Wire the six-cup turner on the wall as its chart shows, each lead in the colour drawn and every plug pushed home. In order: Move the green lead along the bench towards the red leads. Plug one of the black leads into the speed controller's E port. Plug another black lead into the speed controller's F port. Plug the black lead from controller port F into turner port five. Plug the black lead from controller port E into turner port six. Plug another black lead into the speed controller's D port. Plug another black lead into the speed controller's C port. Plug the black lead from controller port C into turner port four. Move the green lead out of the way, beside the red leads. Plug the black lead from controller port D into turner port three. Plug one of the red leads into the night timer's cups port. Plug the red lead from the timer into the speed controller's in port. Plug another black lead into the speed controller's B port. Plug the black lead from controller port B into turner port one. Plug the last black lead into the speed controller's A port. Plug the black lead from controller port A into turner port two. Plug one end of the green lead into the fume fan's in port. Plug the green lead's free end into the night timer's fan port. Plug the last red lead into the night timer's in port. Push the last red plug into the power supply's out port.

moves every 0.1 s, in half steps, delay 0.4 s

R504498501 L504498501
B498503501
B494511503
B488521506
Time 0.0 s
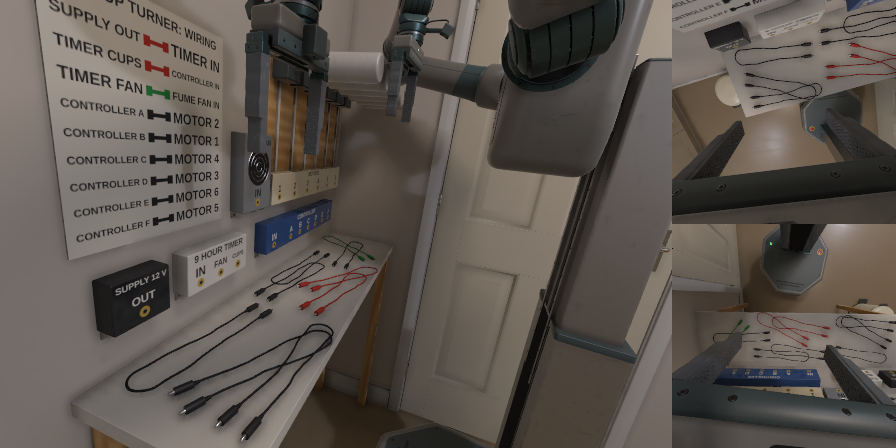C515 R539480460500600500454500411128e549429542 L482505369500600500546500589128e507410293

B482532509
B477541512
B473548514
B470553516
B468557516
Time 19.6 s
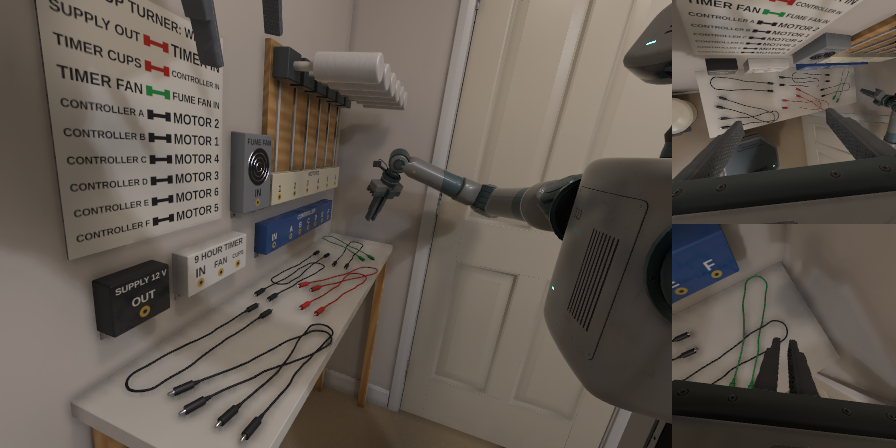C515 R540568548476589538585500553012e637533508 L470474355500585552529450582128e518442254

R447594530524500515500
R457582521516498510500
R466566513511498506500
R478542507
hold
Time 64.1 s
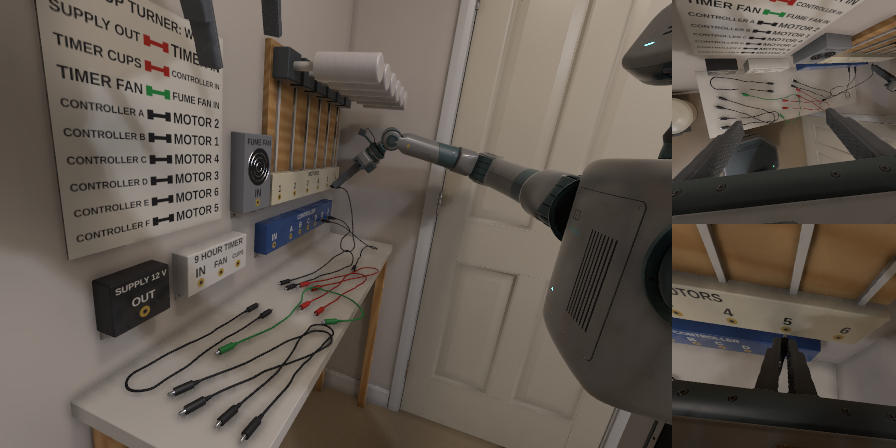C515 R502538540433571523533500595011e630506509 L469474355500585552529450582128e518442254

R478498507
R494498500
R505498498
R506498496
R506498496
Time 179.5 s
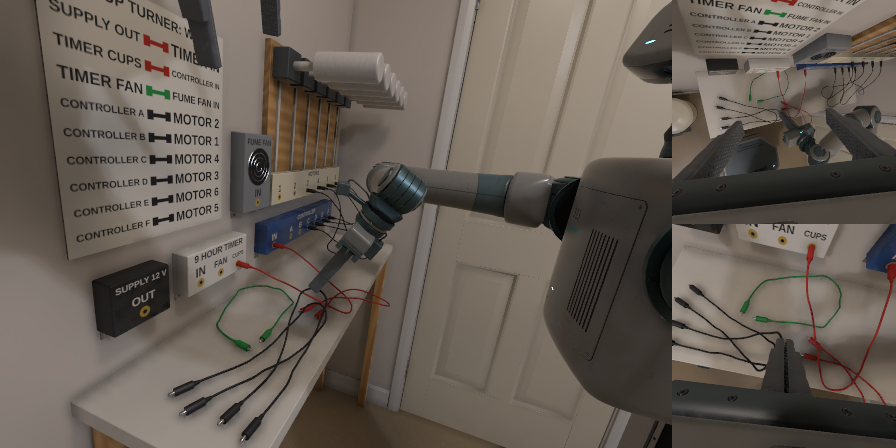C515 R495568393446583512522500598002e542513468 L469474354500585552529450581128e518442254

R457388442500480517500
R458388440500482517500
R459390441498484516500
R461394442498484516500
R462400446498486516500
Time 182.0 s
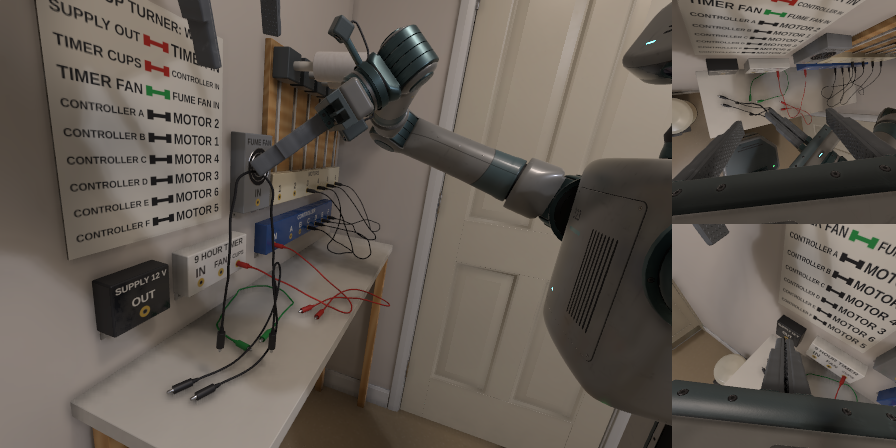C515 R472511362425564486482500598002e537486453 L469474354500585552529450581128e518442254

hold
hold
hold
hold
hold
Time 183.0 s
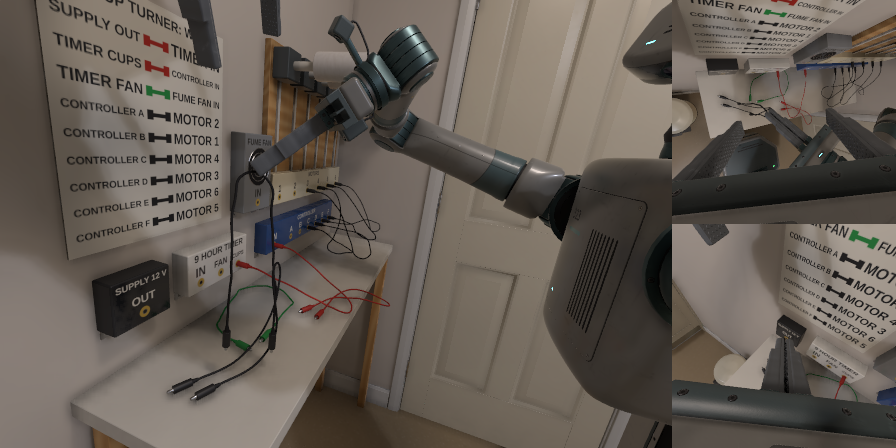C515 R472511362425564486482500598002e537486453 L469474354500585552529450581128e518442254

hold
R510496514e509498516
R520494528499498502500
R530490547499496504500
R539488558
R542486568501496504500
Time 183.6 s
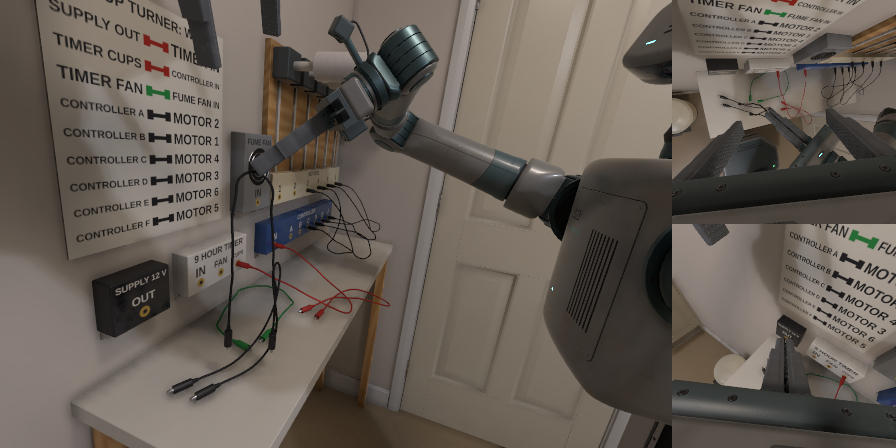C515 R472511362425564486482500598002e537486453 L469474354500585552529450581128e518442254

R541484570501494504500
R541480570501494504500
R539476569499494504500
R538470567498496506500e562506569
R537468564498496506500
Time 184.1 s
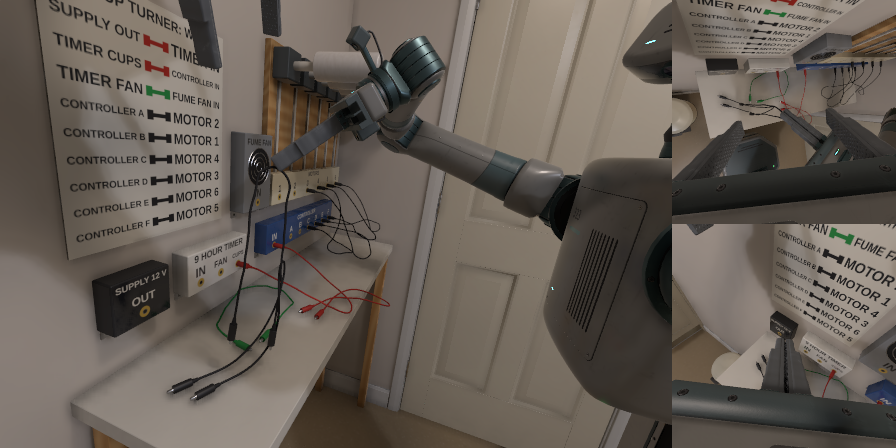C515 R479509374423562484479500598002e545487466 L469474354500585552529450581128e518442254

R532468558498496506500
R528470552499496504500
R521474542499496504500
R516478533
R512486521
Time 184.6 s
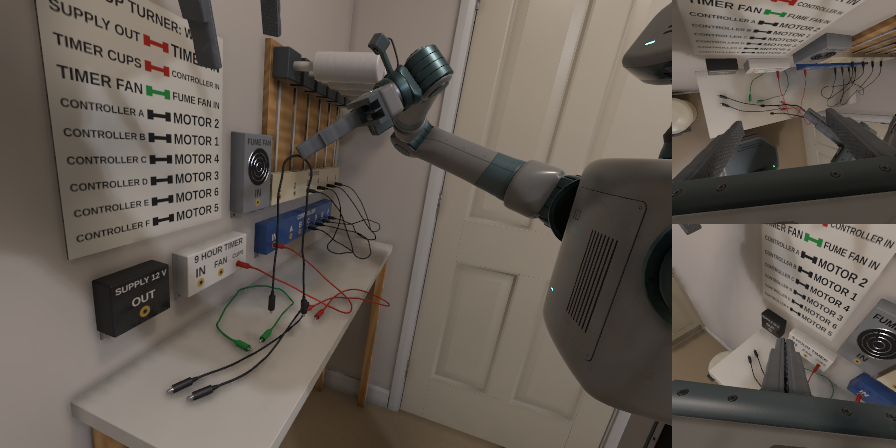C515 R485504387422559481476500597002e556488477 L469474354500585552529450581128e518442254

hold
hold
hold
hold
hold
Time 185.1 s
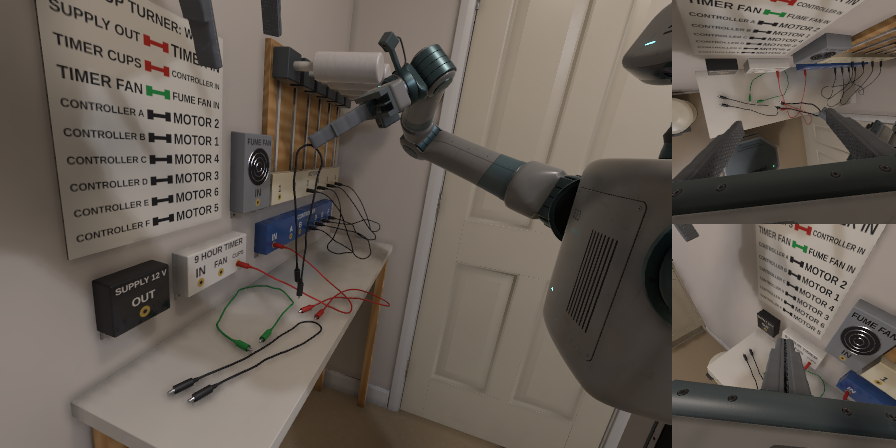C515 R489500394421558479474501597002e564489485 L469474354500585552529450581128e518442254

hold
hold
hold
hold
hold
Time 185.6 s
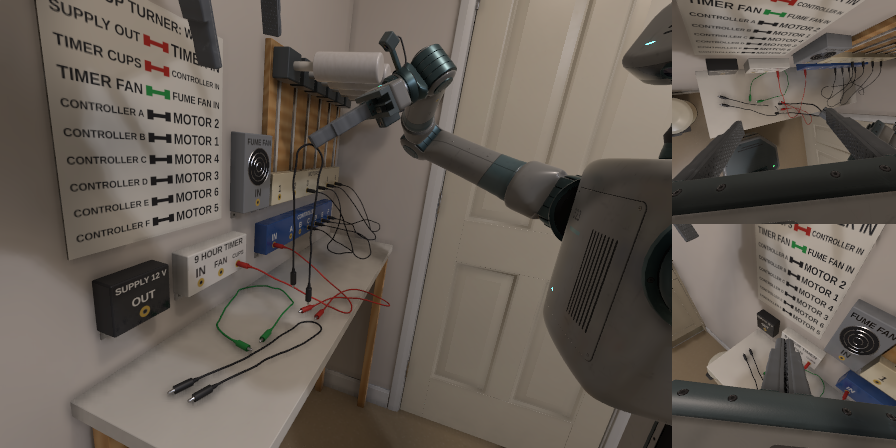C515 R489500395421558479474500597002e565489485 L469474354500585552529450581128e518442254

hold
hold
hold
hold
hold
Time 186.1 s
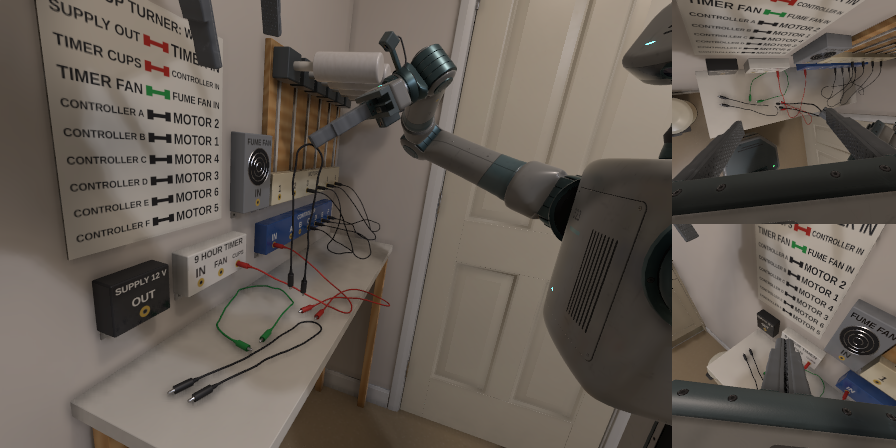C515 R489500395421558479474500597002e565489485 L469474354500585552529450581128e518442254

hold
hold
hold
hold
hold
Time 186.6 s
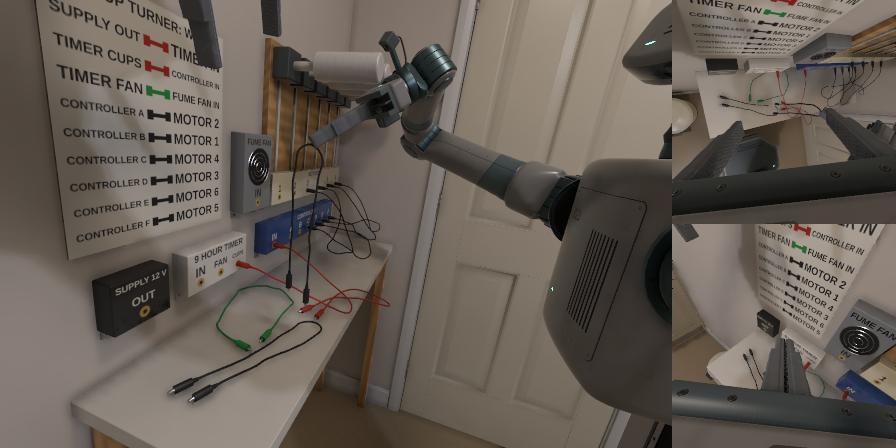C515 R489500394421558479474500597002e565489485 L469474354500585552529450581128e518442254

hold
hold
hold
hold
hold
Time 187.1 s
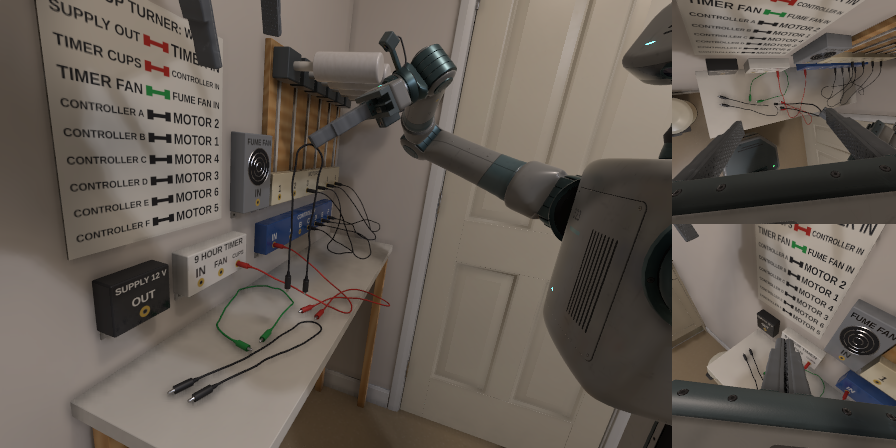C515 R489500395421558479474500597002e565489485 L469474354500585552529450581128e518442254

hold
hold
hold
hold
hold
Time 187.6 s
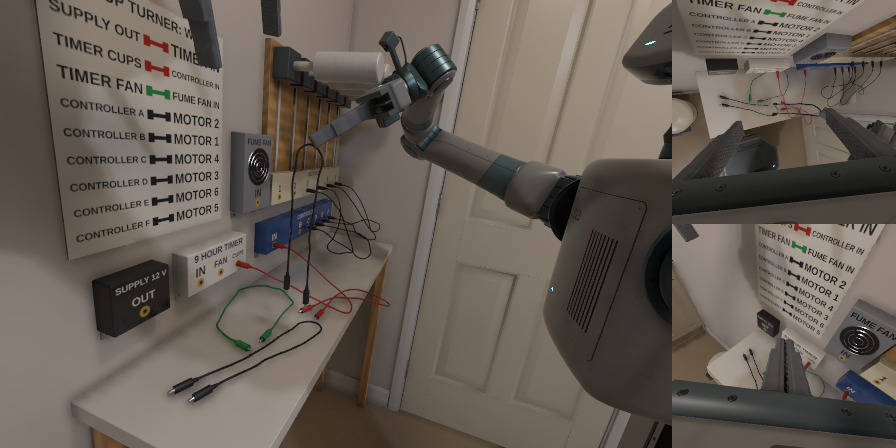C515 R489500394421558479474500597002e565489485 L469474354500585552529450581128e518442254

hold
hold
hold
hold
hold
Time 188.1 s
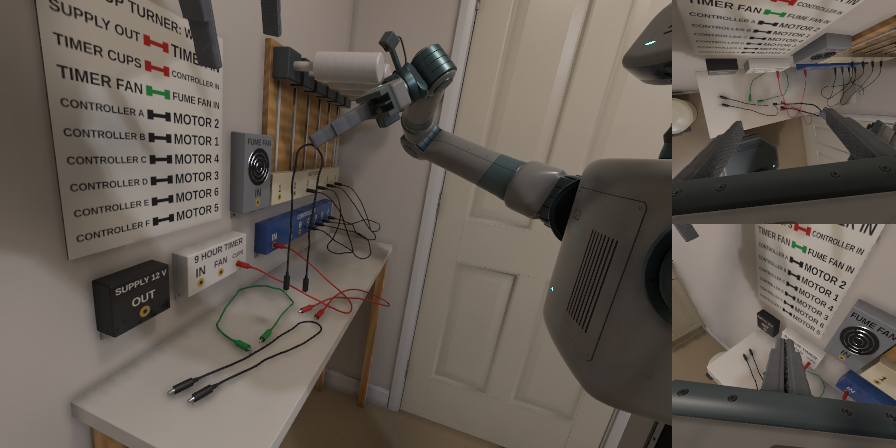C515 R489500395421558479474500597002e565489485 L469474354500585552529450581128e518442254

hold
hold
hold
hold
hold
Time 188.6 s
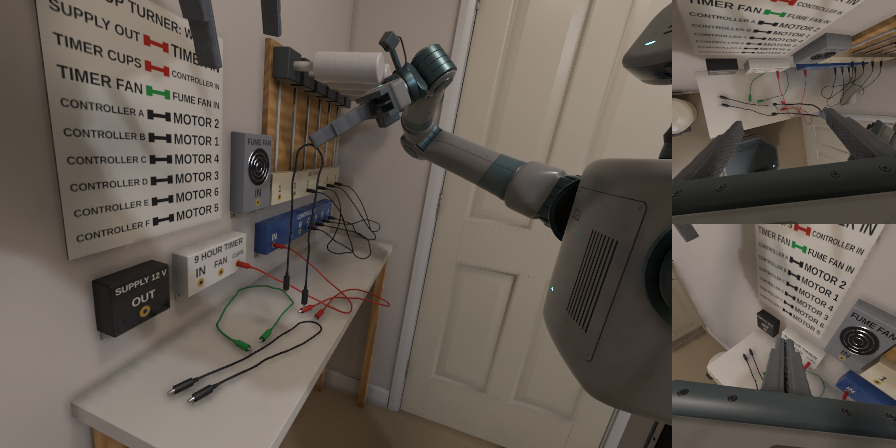C515 R489500395421558479474500597002e565489485 L469474354500585552529450581128e518442254

hold
hold
hold
hold
hold
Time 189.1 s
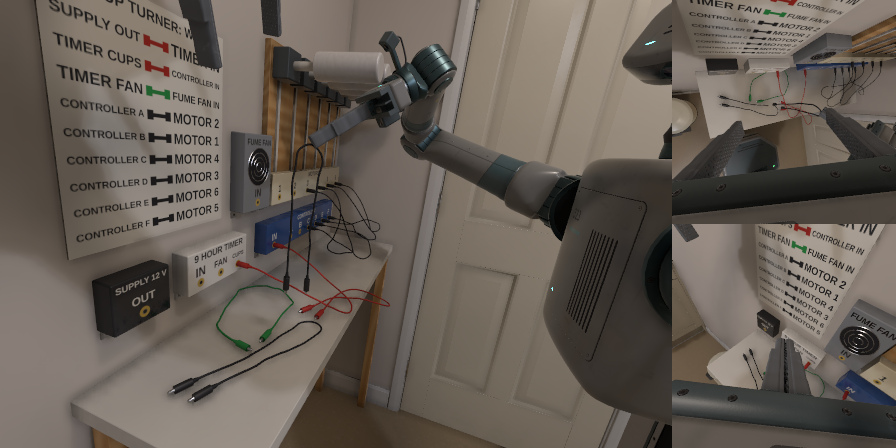C515 R489500395421558479474500597002e565489485 L469474354500585552529450581128e518442254

hold
hold
hold
hold
hold
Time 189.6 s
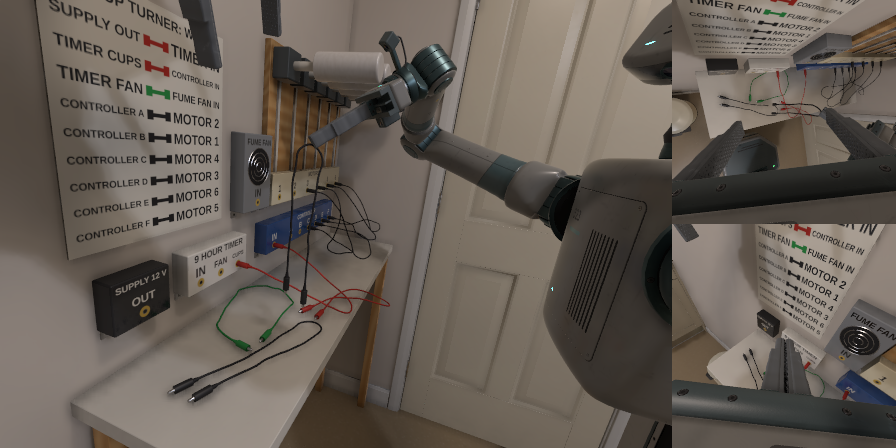C515 R489500395421558479474500597002e565489485 L469474354500585552529450581128e518442254

hold
hold
hold
hold
hold
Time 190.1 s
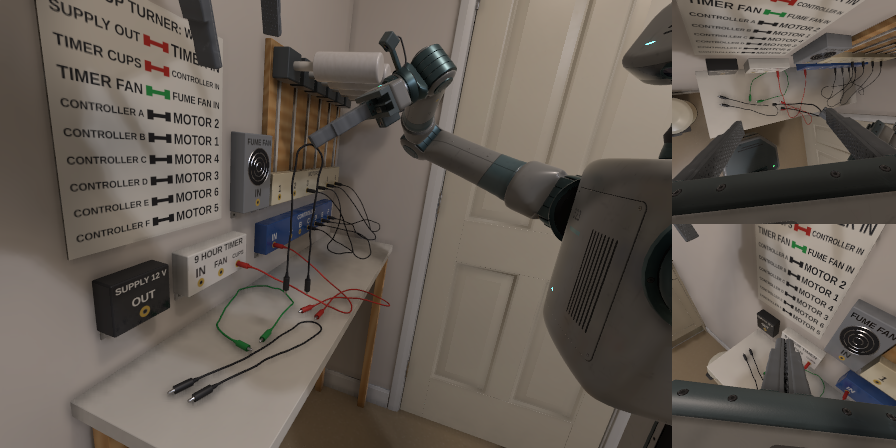C515 R489500395421558479474500597002e565489485 L469474354500585552529450581128e518442254

hold
hold
hold
hold
hold
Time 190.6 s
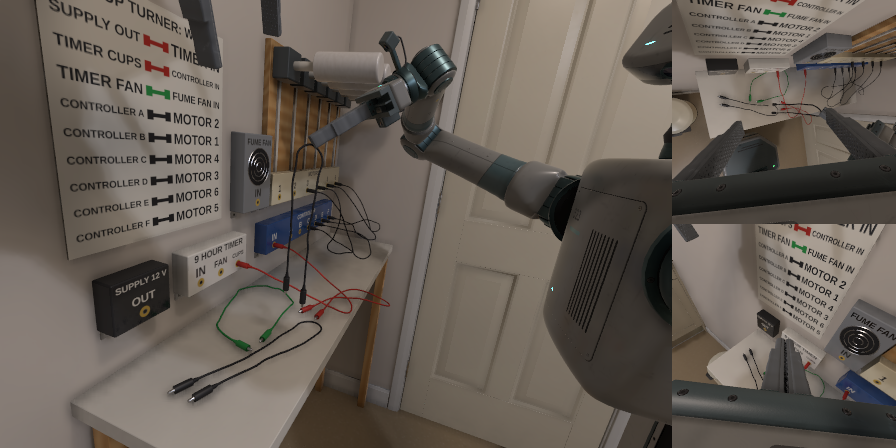C515 R489500395421558479474500597002e565489485 L469474354500585552529450581128e518442254

hold
hold
hold
hold
hold
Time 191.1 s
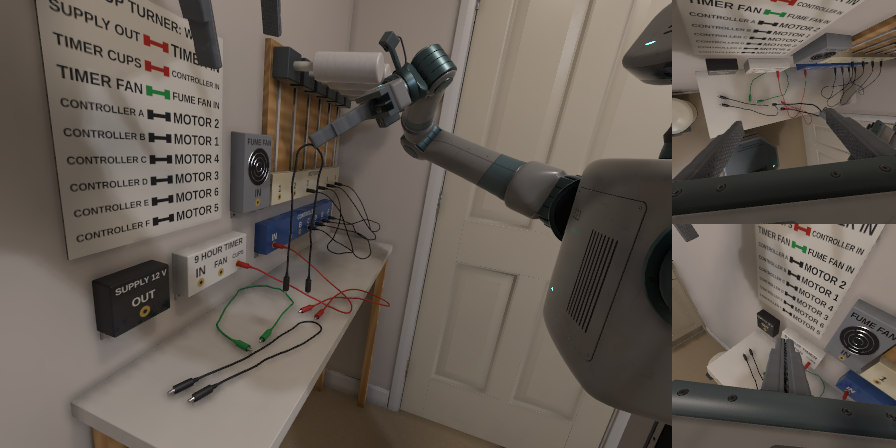C515 R489500395421558479474500597002e565489485 L469474354500585552529450581128e518442254

hold
hold
hold
hold
R503498497
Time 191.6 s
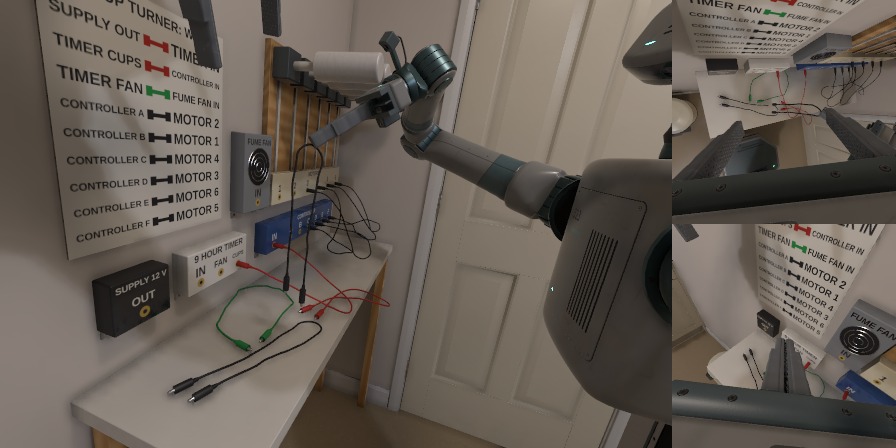C515 R489500395421558479474500597002e565489485 L469474354500585552529450581128e518442254

R499504485500496500500
R494510470501492498500
R486520450501490496500
R481524434502486494500
R476532417503484492500e443506452
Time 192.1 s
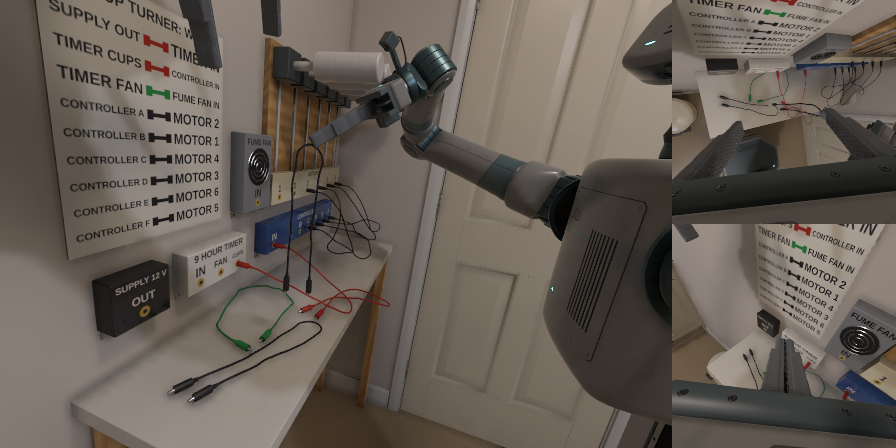C515 R489500394421558479474500597002e565489485 L469474354500585552529450581128e518442254

R475538404503480491500e437506444
R471542396505478491500
R472542393505478491500
R473542397505478491500
R475536404503480492500
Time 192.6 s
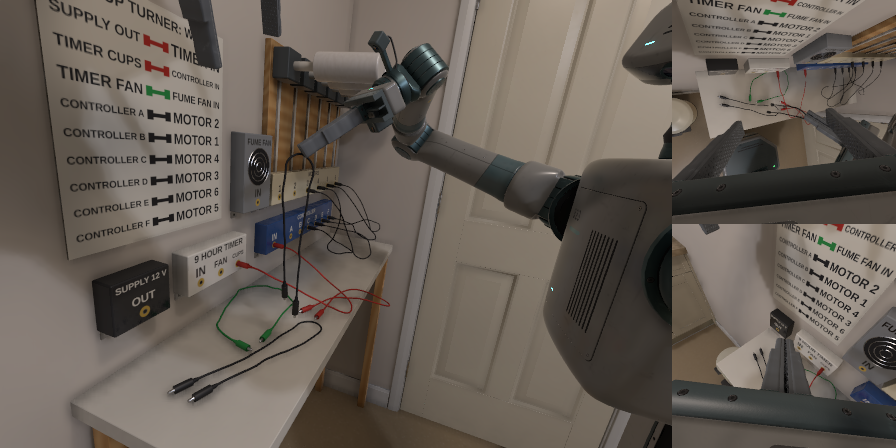C515 R484506380427562472464500593002e554490477 L469474354500585552529450582128e518442254

R478534414503482492500
R480530425502484494500
R485524435501486496500
R488520445501488496500
R491516454503490497500
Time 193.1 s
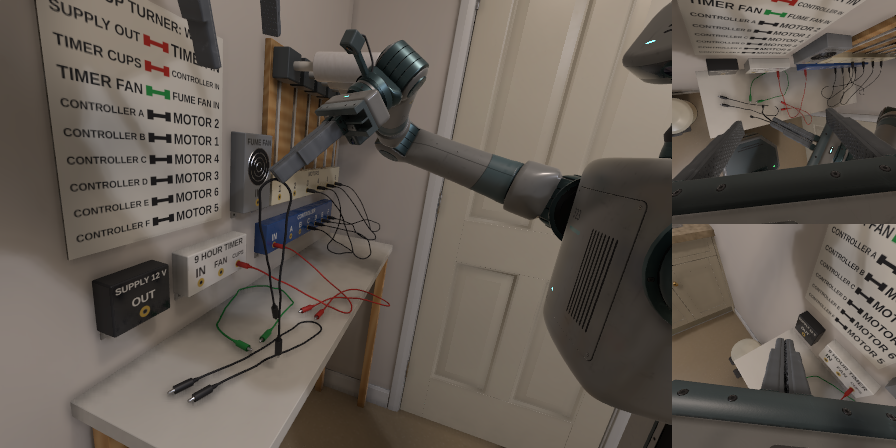C515 R479514361435567464451500587002e543492465 L469474354500585552529450581128e518442254

R493516466e484504473
R498528482503496497500
R502544501504500495500
R510566525505508493500
R517582547506518489500
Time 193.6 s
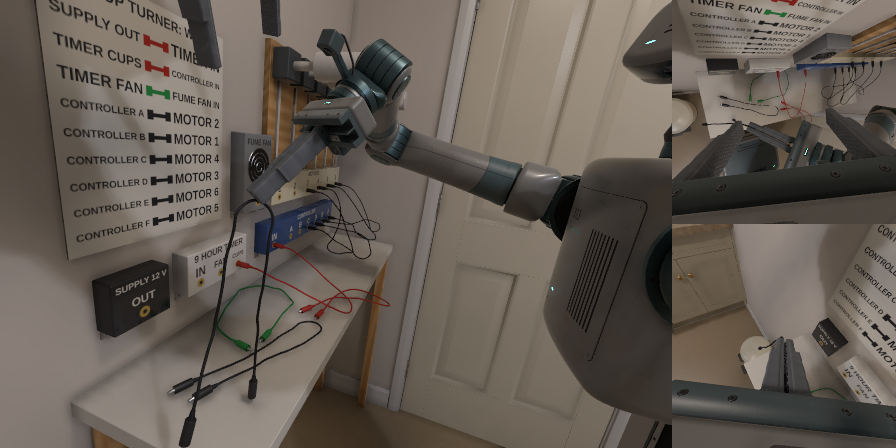C515 R475519348441570460443500582002e535495454 L469474354500585552529450581128e518442254

R523588566507530487500
R529586580508538484500
R530584587508542484500
R532584590508544484500e512518526
R532586590506546483500
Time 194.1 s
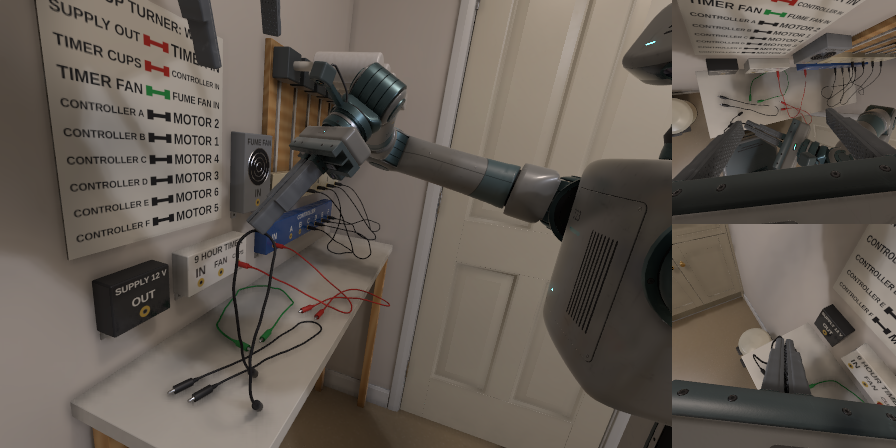C515 R476534352443575467450500586002e535500455 L469474354500585552529450581128e518442254

R532588588506546483500
R532590582503546484500
R530594577502546488500
R530598570501546490500
R530600566501548492500e503556510
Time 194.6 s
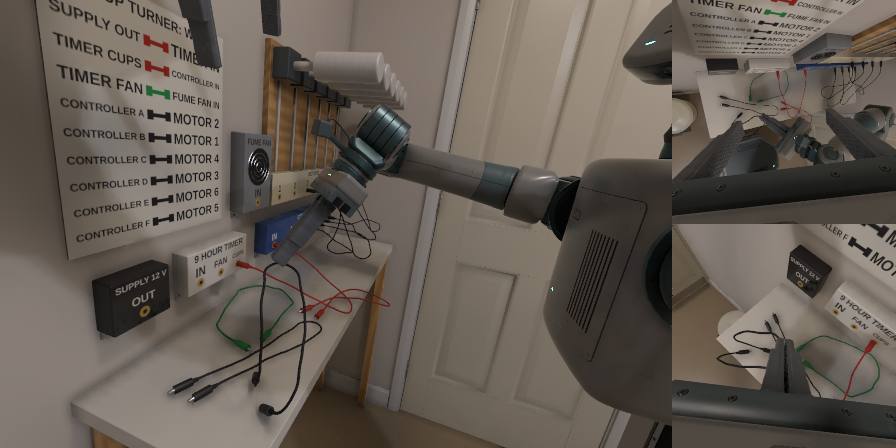C515 R482550368445582486476501597002e537503459 L469474354500585552529450581128e518442254

R530600566501548492500
R528600565500546494500
R530596566499544496500
R532592565499540496500
R532578558499534497500
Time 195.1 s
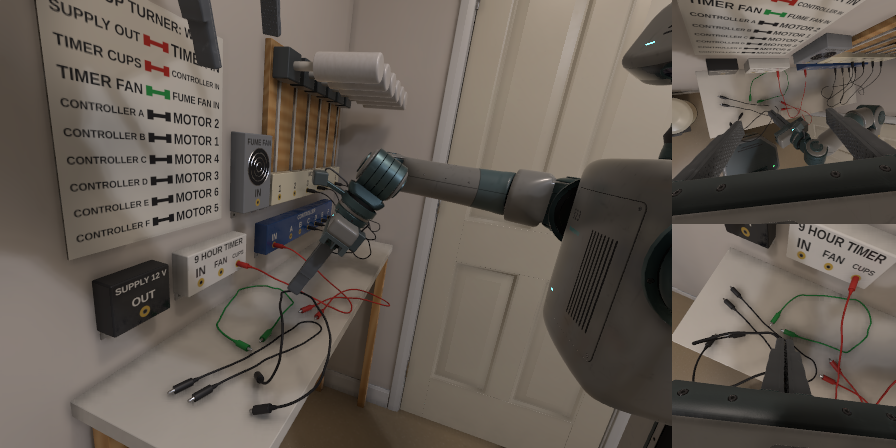C515 R487571384450587505510501600002e538514463 L469474354500585552529450581128e518442254

R530564553501528498500
R524550545500520500500e521534518
R520540535500516500500e517522517
R513524522e511510510
R509512512500504500516e506510502
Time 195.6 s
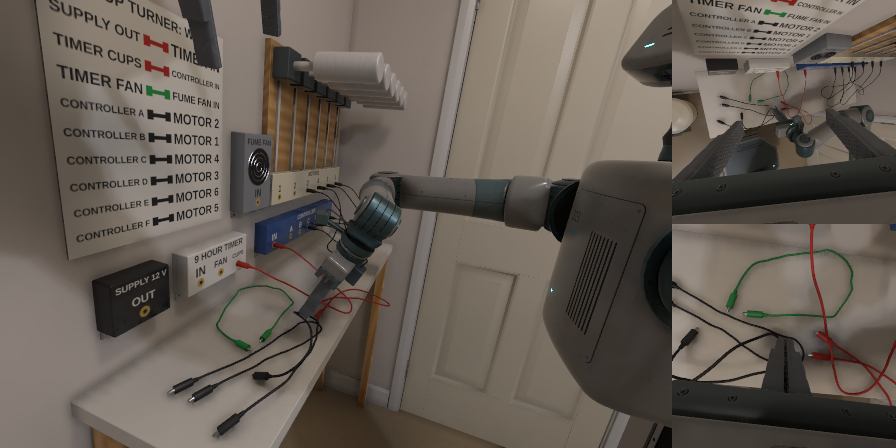C515 R494591398457588519540500592002e542529468 L469474354500585552529450581128e518443254

Re502504501
hold
hold
R503492499
R508468496
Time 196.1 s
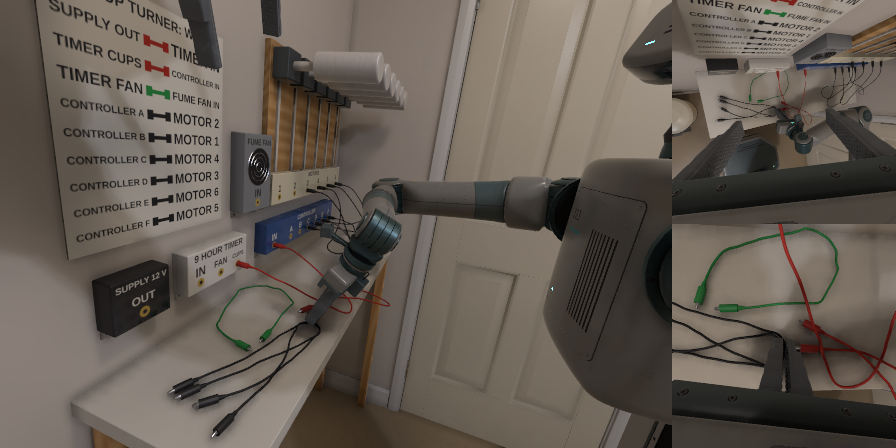C515 R496597403458588522546500589018e544532470 L469474354500585552529450581128e518442254

R513442492
R518428492
R517434493
R512456496
R507478498
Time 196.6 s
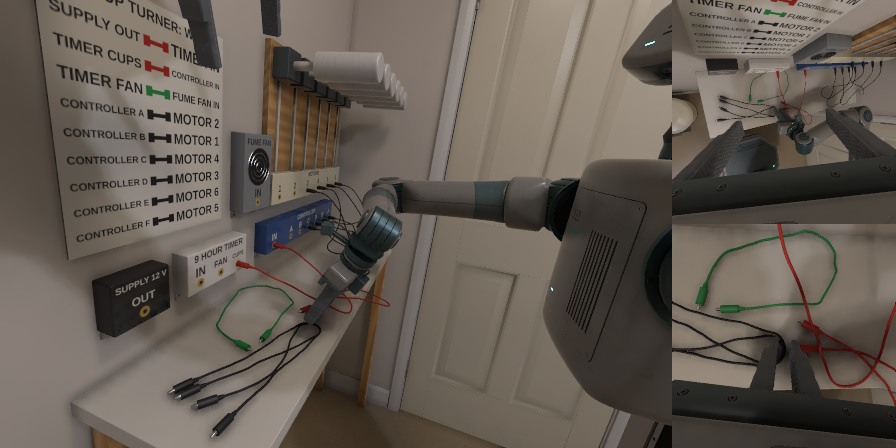C515 R497593402458588522546500589018e544530470 L469474354500585552529450581128e518442254

hold
hold
hold
R499462496501488503508
R493426485504474508500e503444510
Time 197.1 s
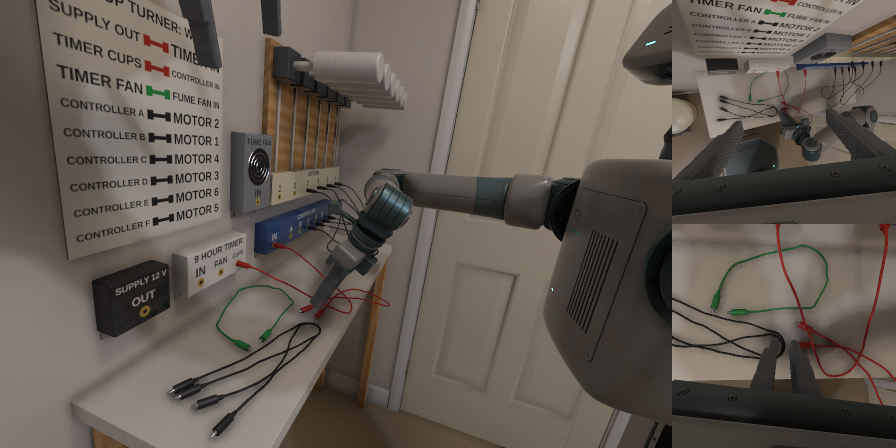C515 R499584401458588522546500589018e543525470 L469474354500585552529450581128e518442254

R480398461504456512500
R465400432505444517500
R445426398504436518500
R429458371502432518500e468488459
R420488355500432519500e462508446
R418510350499432521500
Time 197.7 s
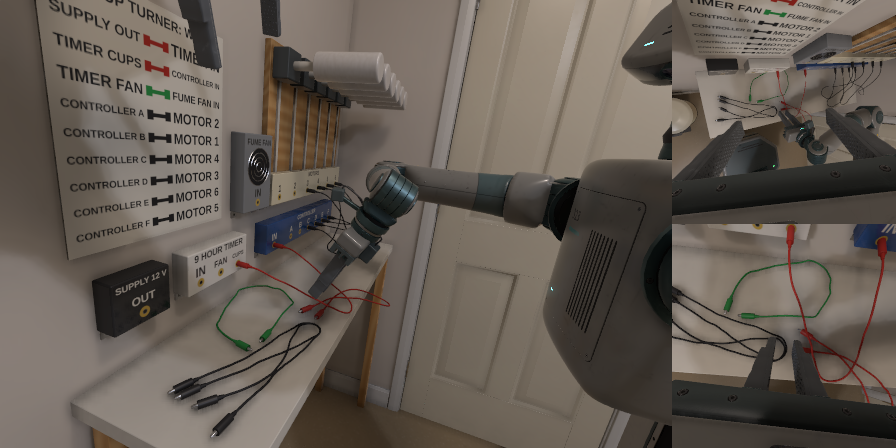C515 R496573397451586516531500595026e543515470 L469474354500585552529450581128e518442254

R424540356497432520500
R432564370493434519500e480576465
R445584393491440518500e493586483
R457590417492450516500
R473588446494466511500
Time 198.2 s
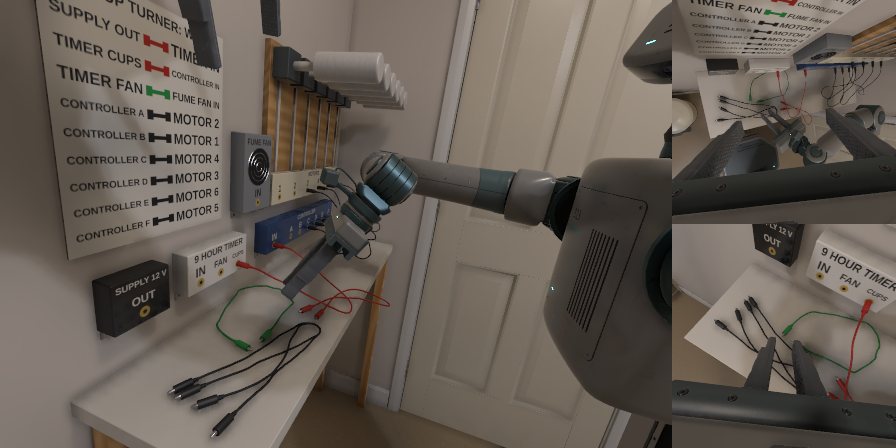C515 R483567373440580493488500599026e537514461 L469474354500585552529450581128e518442254

R486576467495480507500
R495550485497490503500
R499526496
hold
hold
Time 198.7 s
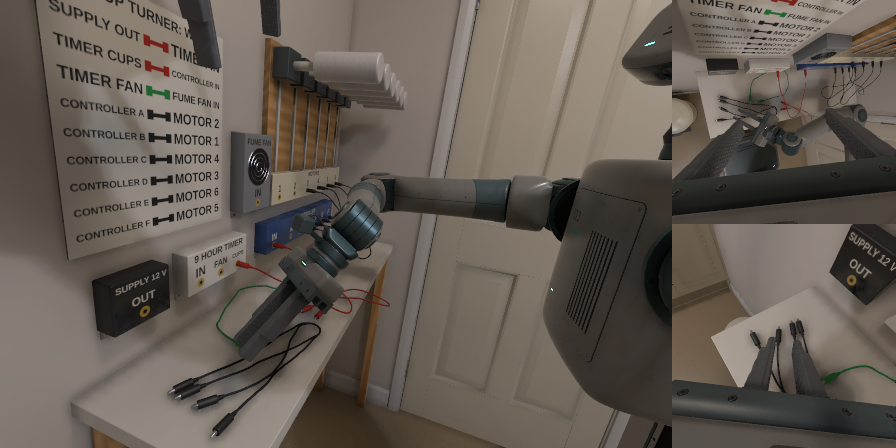C515 R470584350440572465449499586026e534532455 L469474354500585552529450581128e518442254

R504500501
hold
R491504495
R472510484e489506477
R458522474e483510464
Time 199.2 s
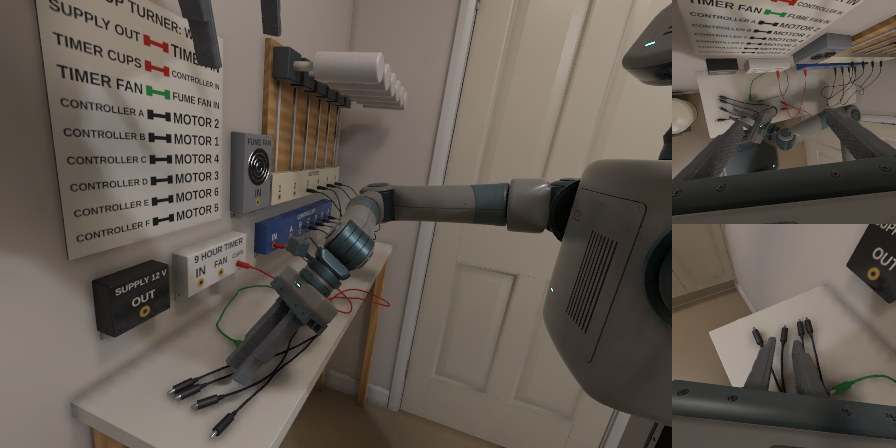C515 R470589349440571462447500585026e535535455 L469474354500585552529450581128e518442254

R455530471e484516462
R466534477e488522468
R481534487499500502500e496524482
R495526496
R502516501
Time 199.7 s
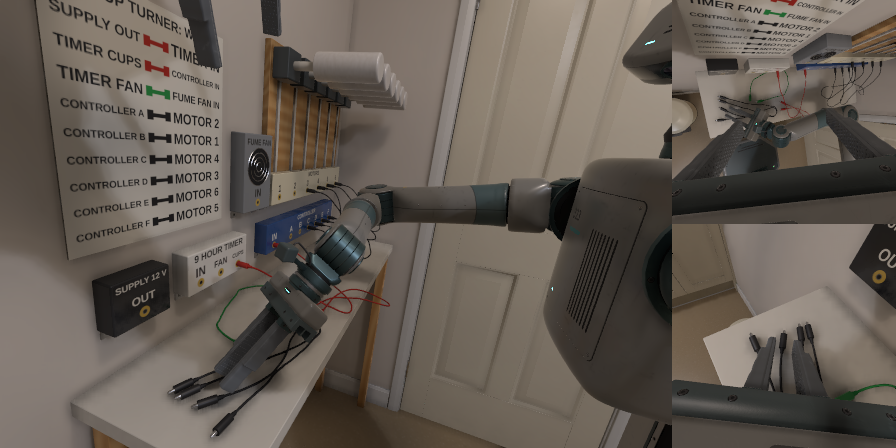C515 R465592346441571462447500585026e533536452 L469474354500585552529450581128e518442254

hold
hold
hold
R502496501500500500474
hold
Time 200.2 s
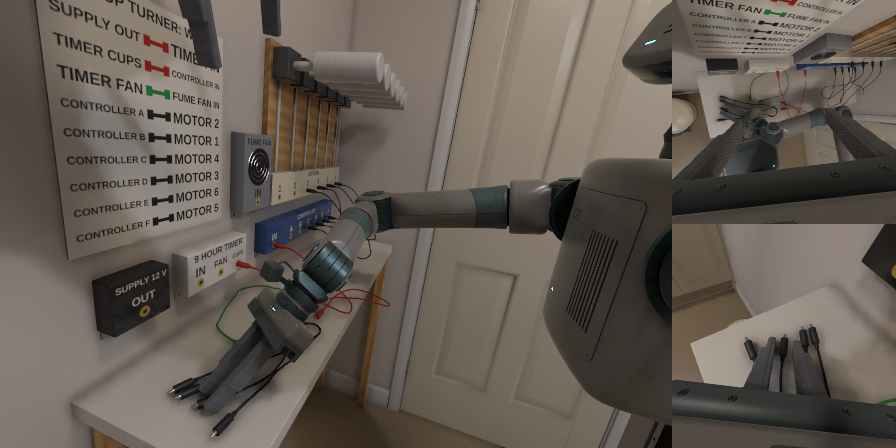C515 R461598344440571462447500585026e532540448 L469474354500585552529450581128e518442254

hold
R502498501
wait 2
R502468501500502500500
R502436505500504500500
R501398520500512500500e493434513
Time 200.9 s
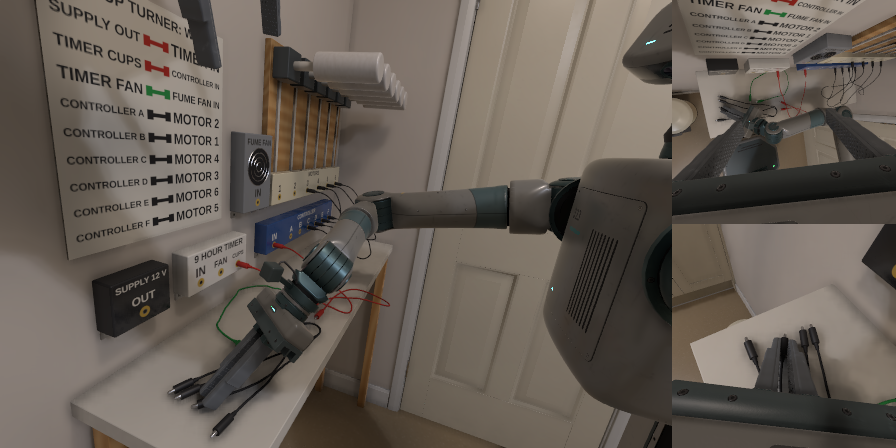C515 R461598344440571462447500585011e532540448 L469474354500585552529450581128e518442254

R503380539500518500500e498422523
R502374573500524500500e511416542
R501382604500526500500e525422560
R499390627500526500500e540426578
R500398636500526500500e550434581 Le494502506
R504410644500526500500e557440584
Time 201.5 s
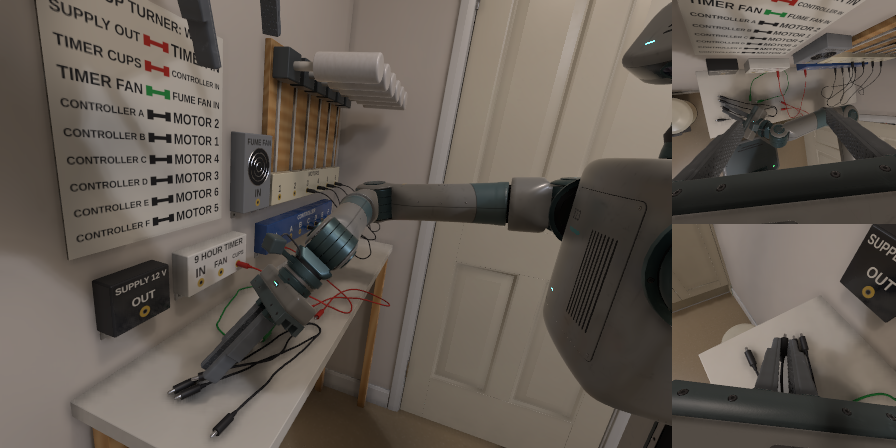C515 R461584346438571465451500587011e531531449 L469474354500585552529450581128e518442254

R511420648500526500500
R519440655501526498500
R526456660501526498500e581476588
R535476665501528498500e589486589
R538488667500528500500e596496587
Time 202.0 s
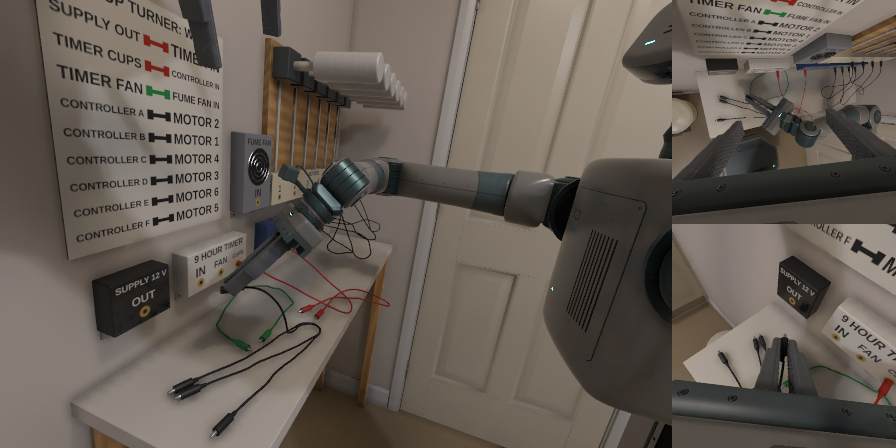C515 R461562371433570477468500595011e539516465 L469474354500585552529450581128e518442254

R543498666500526500500e599504580
R543500664500526500500e604508577
R546502663501526498500e605506569
R546504663503526499500e607506564
R551512660503526499500e609514558
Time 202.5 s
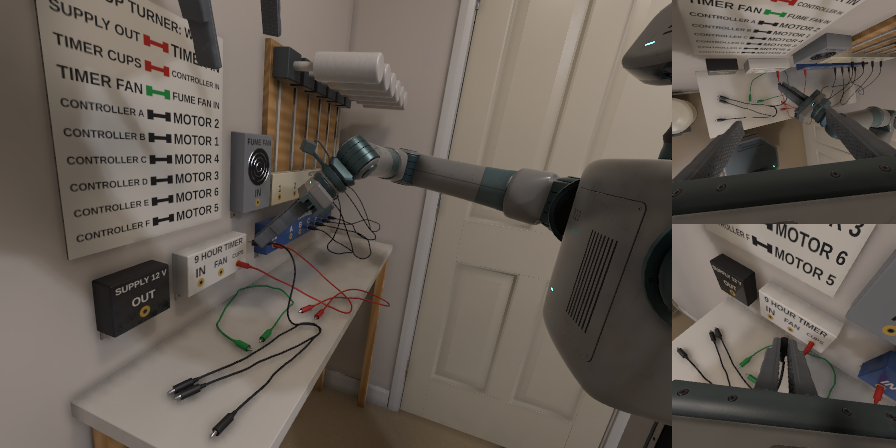C515 R466553405430571490487501599011e557511484 L469474354500585552529450581128e518442254

R556520658502526501500e613520553
R564532654500528500500e615524547
R568542649500528500500e615524541
R570548644500526500500e611526533
R567552639500524500500e606524525
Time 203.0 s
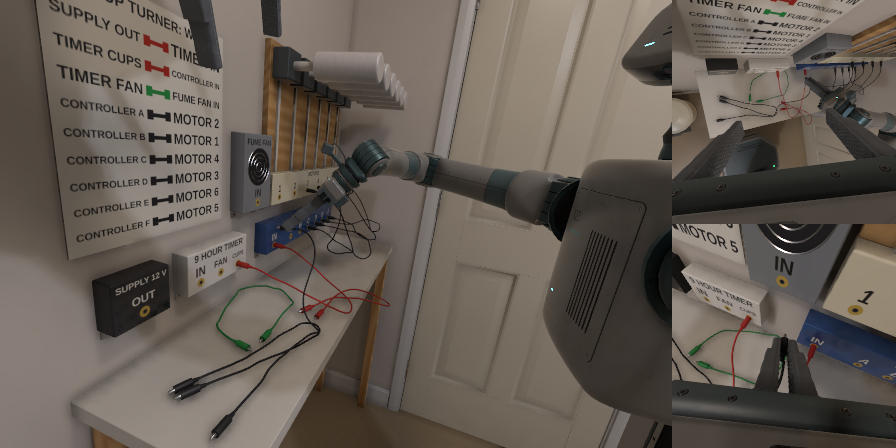C515 R476554443430571505507500600011e585513501 L469474354500585552529450581128e518442254

R554552630501522498500
R532550613501520498500
R501544585503514499500
R475536557502510501500
R473522529
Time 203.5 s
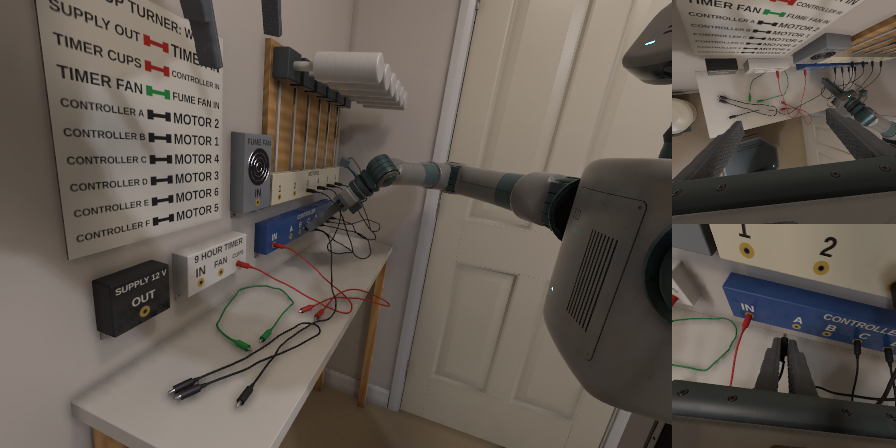C515 R488563471431571517524501597011e605517508 L469474355500585552529450581128e518442254

R483508511
hold
hold
hold
hold
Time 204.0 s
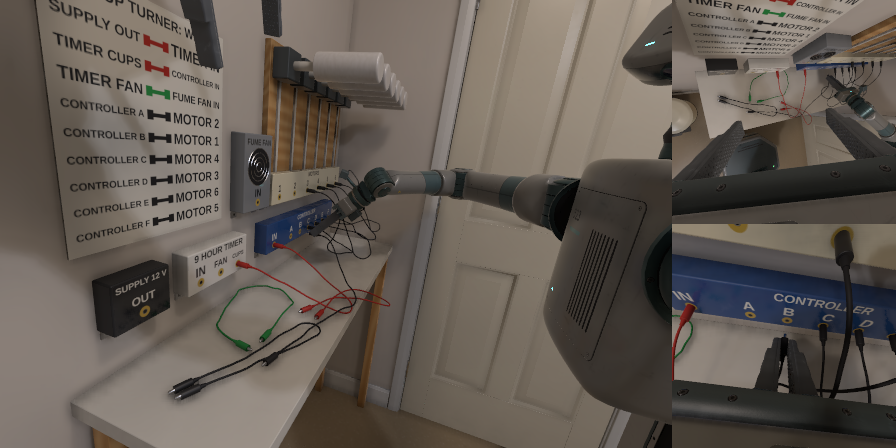C515 R489572488434571524534500594011e610521509 L469474355500585552529450582128e518442254

hold
hold
R499498496
hold
hold
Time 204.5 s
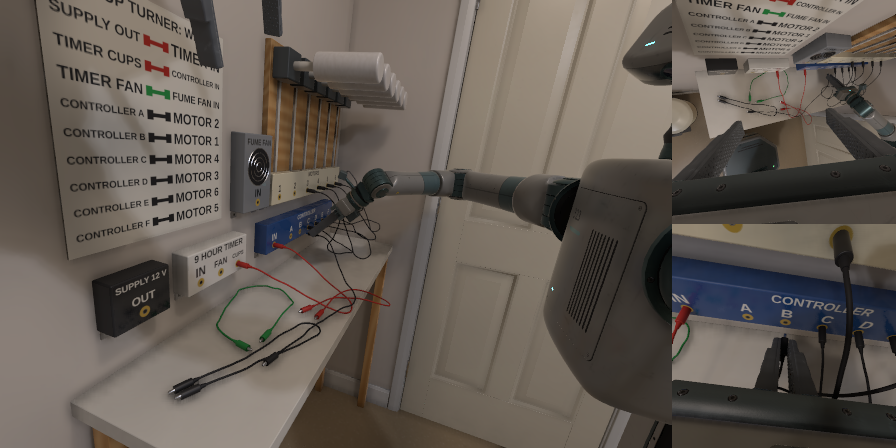C515 R488572489434571524534500594011e610521509 L469474355500585552529450581128e518442254

hold
R491494501
R483492505500498500500
R477492505
R476496506
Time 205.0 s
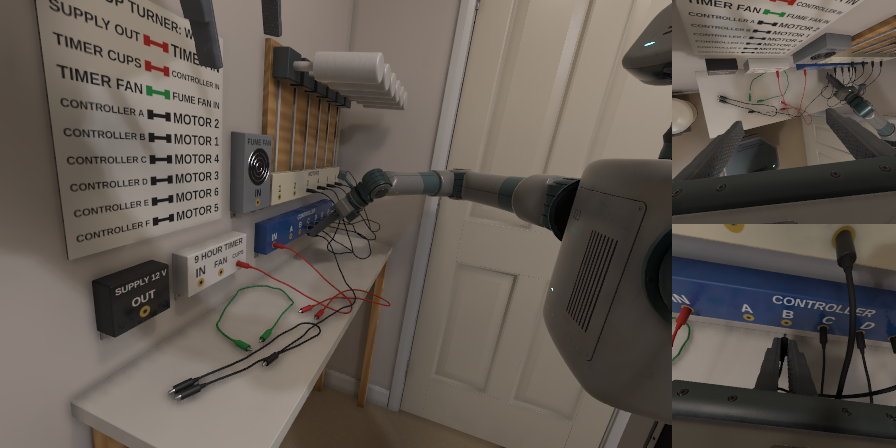C515 R488572489434571524534500594011e610521509 L469474355500585552529450582128e518442254

R476496506
R474498508
R471496509e472496494
R469496510e470492494
R471498509e476494496
